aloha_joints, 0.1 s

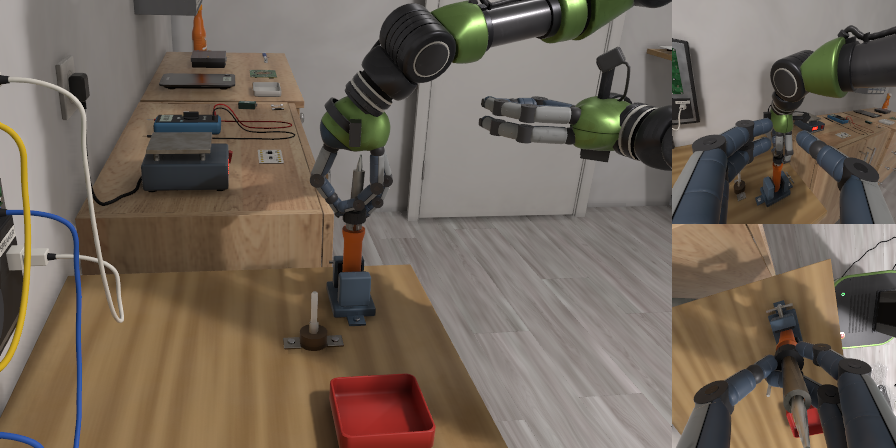R joints -23 5 76 -23 -45 -145, 522 -70 149, 0 -2 -100, -100 2 0, 3, tips 0 -15 143, 12 21 148, -12 -11 134. L joints -40 -32 94 139 -35 -55, 355 -6 307, 93 -37 1, -37 -93 -1, 26, tips 0 22 145, 12 -21 146, -12 -21 146. Torso joints 836. Camera 544 773 491, 0 -92 -40, -100 -1 4
[-0.701, -0.553, 1.641, 2.433, -0.606, -0.966, 0.20, 0.000, 0.022, 0.145, 0.012, -0.021, 0.146, -0.012, -0.021, 0.146, -0.401, 0.084, 1.321, -0.397, -0.792, -2.536, 0.03, 0.000, -0.015, 0.143, 0.012, 0.021, 0.148, -0.012, -0.011, 0.134, 0.836]

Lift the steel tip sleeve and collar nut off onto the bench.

[-0.702, -0.554, 1.642, 2.434, -0.606, -0.967, 0.20, 0.000, 0.022, 0.145, 0.012, -0.021, 0.146, -0.012, -0.021, 0.146, -0.401, 0.072, 1.326, -0.378, -0.777, -2.546, 0.04, 0.000, -0.017, 0.143, 0.012, 0.023, 0.148, -0.012, -0.010, 0.134, 0.836]
